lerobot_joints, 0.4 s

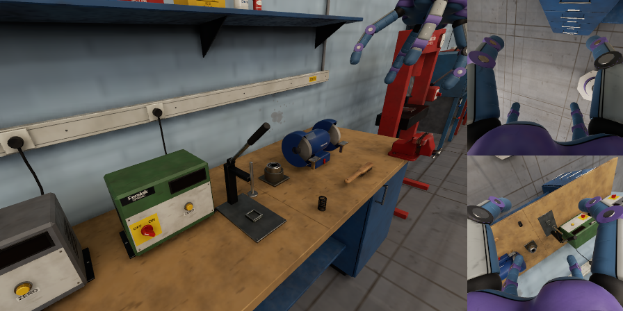R joints 30 116 101 -83 113 157, 424 -477 536, 31 30 -90, 95 -6 31, 171, tips 0 -96 179, 95 0 179, 0 95 179, -95 0 179. L joints 17 126 130 -95 80 -48, 465 414 379, 39 14 -91, 46 -89 6, 195, tips 0 110 179, 110 0 179, 0 -110 179, -110 0 179. Camera 507 169 589, 46 -79 -41, -88 -47 -8
{"right_j1.pos": 29.7, "right_j2.pos": 116.2, "right_j3.pos": 100.6, "right_j4.pos": -82.8, "right_j5.pos": 113.3, "right_j6.pos": 157.0, "right_grip.pos": 88, "right_thumb_x.pos": 0.0, "right_thumb_y.pos": -95.8, "right_thumb_z.pos": 179.1, "right_index_x.pos": 95.0, "right_index_y.pos": 0.0, "right_index_z.pos": 179.2, "right_middle_x.pos": 0.0, "right_middle_y.pos": 95.0, "right_middle_z.pos": 179.3, "right_ring_x.pos": -95.0, "right_ring_y.pos": 0.0, "right_ring_z.pos": 179.2, "left_j1.pos": 16.6, "left_j2.pos": 126.2, "left_j3.pos": 129.6, "left_j4.pos": -94.8, "left_j5.pos": 79.6, "left_j6.pos": -47.5, "left_grip.pos": 100, "left_thumb_x.pos": 0.0, "left_thumb_y.pos": 109.8, "left_thumb_z.pos": 178.8, "left_index_x.pos": 109.9, "left_index_y.pos": 0.0, "left_index_z.pos": 178.8, "left_middle_x.pos": 0.0, "left_middle_y.pos": -109.9, "left_middle_z.pos": 178.8, "left_ring_x.pos": -109.9, "left_ring_y.pos": 0.0, "left_ring_z.pos": 178.8}

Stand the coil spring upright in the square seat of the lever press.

{"right_j1.pos": 14.3, "right_j2.pos": 123.3, "right_j3.pos": 96.5, "right_j4.pos": -62.4, "right_j5.pos": 97.6, "right_j6.pos": 135.2, "right_grip.pos": 74, "right_thumb_x.pos": 0.0, "right_thumb_y.pos": -84.8, "right_thumb_z.pos": 179.0, "right_index_x.pos": 76.8, "right_index_y.pos": 0.0, "right_index_z.pos": 179.1, "right_middle_x.pos": 0.0, "right_middle_y.pos": 76.8, "right_middle_z.pos": 179.1, "right_ring_x.pos": -76.8, "right_ring_y.pos": 0.0, "right_ring_z.pos": 179.1, "left_j1.pos": 16.6, "left_j2.pos": 126.2, "left_j3.pos": 129.6, "left_j4.pos": -94.8, "left_j5.pos": 79.6, "left_j6.pos": -47.5, "left_grip.pos": 100, "left_thumb_x.pos": 0.0, "left_thumb_y.pos": 109.8, "left_thumb_z.pos": 178.8, "left_index_x.pos": 109.9, "left_index_y.pos": 0.0, "left_index_z.pos": 178.8, "left_middle_x.pos": 0.0, "left_middle_y.pos": -109.9, "left_middle_z.pos": 178.8, "left_ring_x.pos": -109.9, "left_ring_y.pos": 0.0, "left_ring_z.pos": 178.8}
